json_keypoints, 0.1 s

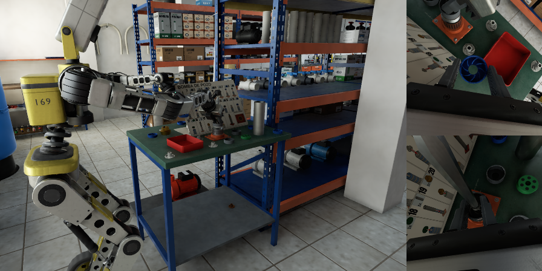R 673 81 92, 56 42 -71, 59 -80 0, 23. L 510 150 139, 37 -46 -81, -78 -63 0, 52. Base. Camera 50 -1095 426, 40 87 -30, 91 -42 -2
{"right": {"points": [605.6, 31.2, 177.2, 660.5, 98.9, 91.9, 686.2, 64.1, 91.8]}, "left": {"points": [466.1, 205.3, 236.1, 482.4, 127.4, 139.3, 538.5, 172.5, 139.3]}, "base": [0.0, 0.0, 0.000]}

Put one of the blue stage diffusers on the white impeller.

{"right": {"points": [599.5, 18.5, 199.5, 642.3, 102.5, 114.3, 692.0, 35.8, 114.2]}, "left": {"points": [496.6, 187.4, 288.4, 520.5, 112.4, 191.6, 570.0, 159.2, 191.5]}}
